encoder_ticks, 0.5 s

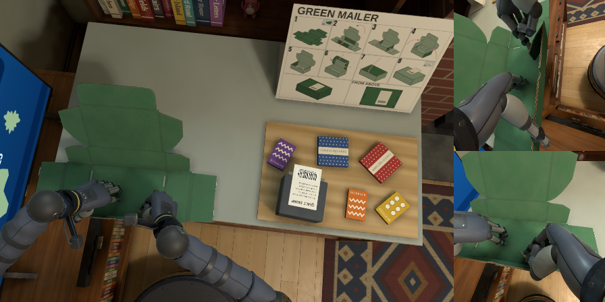R joints 37 9 -55 103 25 -79 85, 483 114 219, -16 60 -79, 96 -9 -26, 0, tips 21 44 80, 17 48 125, 6 44 75, -10 40 66, -23 39 60. L joints 34 48 -38 108 61 -84 -11, 472 245 194, -17 24 -95, -61 73 30, 96, tips 19 27 117, 21 -104 125, 1 -112 123, -12 -107 122, -28 -103 103. Torso joints 651. Base. Camera 431 -125 1214, 24 3 -97, 12 -99 0
2467,2148,1427,3216,2330,1153,3010,0,21,44,80,17,48,125,6,44,75,-10,40,66,-23,39,60,2431,2598,1620,3275,2745,1096,1919,96,19,27,117,21,-104,125,1,-112,123,-12,-107,122,-28,-103,103,651,0,0,2048

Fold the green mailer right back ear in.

2455,2207,1390,3281,2168,1166,3044,1,22,44,81,17,49,124,6,44,75,-10,40,67,-23,39,60,2439,2582,1603,3245,2746,1082,1905,96,16,26,117,21,-104,125,2,-128,119,-12,-107,122,-28,-104,102,650,0,0,2048
